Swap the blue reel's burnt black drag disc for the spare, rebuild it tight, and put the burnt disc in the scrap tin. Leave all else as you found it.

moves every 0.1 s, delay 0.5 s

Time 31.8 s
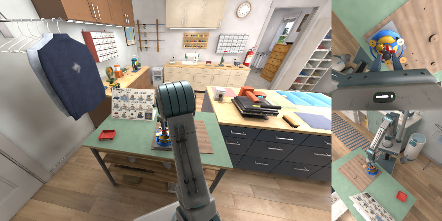C535 R501638394500600500564500577030e508538313

R501500498500438500500e507504510
R500500498500438500500
R500499497500438500500
R500499497500438500500
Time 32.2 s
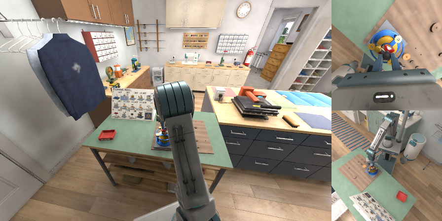C535 R501638394500600500571499570023e506538313

R500499496500442501500
R500499496500462501500
R500499495500484501500
hold
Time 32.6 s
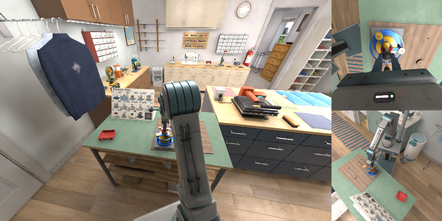C535 R501638394501600501495500600023e511537314

hold
R501500498500500500500
hold
hold
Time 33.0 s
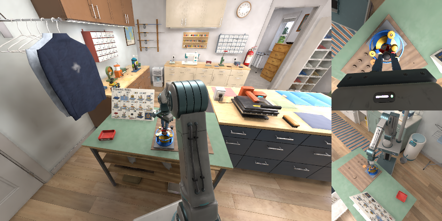C535 R501638394500600501428500570023e516537314

hold
R501500498500500500500
hold
hold
hold
